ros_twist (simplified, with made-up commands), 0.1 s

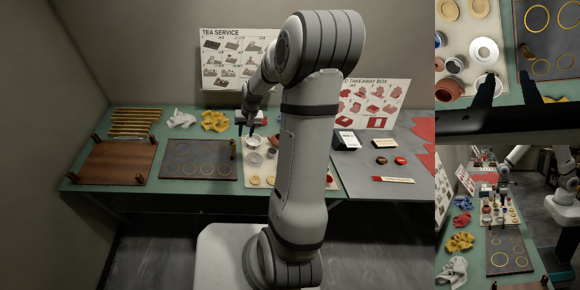R 548 38 215, -1 0 -100, 2 100 0, 37. Base. Camera -1 152 806, 63 1 -78, 2 -100 0

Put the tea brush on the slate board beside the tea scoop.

twist: {linear: {x: 0.013, y: -0.228, z: -0.019}, angular: {x: 0.01, y: 0.00, z: 0.04}}
gripper: {position: 0.037}
cmd_vel: {linear: {x: 0.000, y: 0.000}, angular: {z: 0.00}}
